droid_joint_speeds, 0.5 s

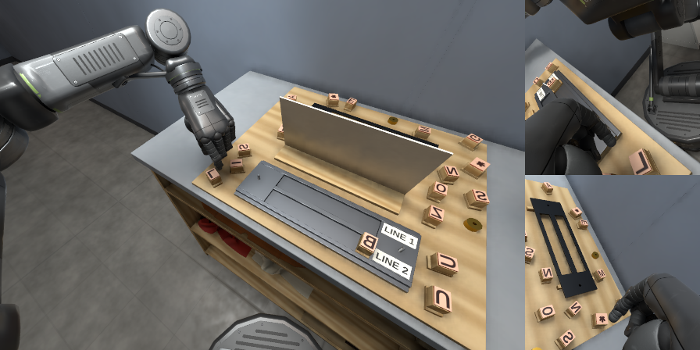R joints 87 78 -26 110 93 -105 20, 392 -400 1107, 0 0 -100, 98 18 0, 25, tips 15 19 125, 15 74 125, 6 43 74, -10 40 66, -22 39 60. L joints 107 41 -90 86 133 -96 -87, 452 161 941, 0 0 -100, 73 69 0, 25, tips 15 -19 124, 15 -75 125, 6 -43 74, -10 -40 66, -22 -39 60. Torso joints 193. Base. Head 7 42. Camera 148 9 1271, 63 9 -78, 12 -99 -2

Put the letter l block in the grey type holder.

[0.00, 0.00, 0.00, 0.00, 0.00, 0.00, 0.00, 0.74, 0.000, 0.000, 0.000, 0.000, 0.000, 0.000, 0.000, 0.000, 0.000, 0.000, 0.000, 0.000, 0.000, 0.000, 0.000, -0.13, 0.06, -0.01, 0.09, -0.10, 0.08, -0.07, 0.74, 0.000, -0.003, 0.000, 0.000, 0.002, 0.000, 0.000, 0.000, 0.000, 0.000, 0.000, 0.000, 0.000, 0.000, 0.000, 0.000, 0.000, 0.000, 0.000, 0.00, 0.00]
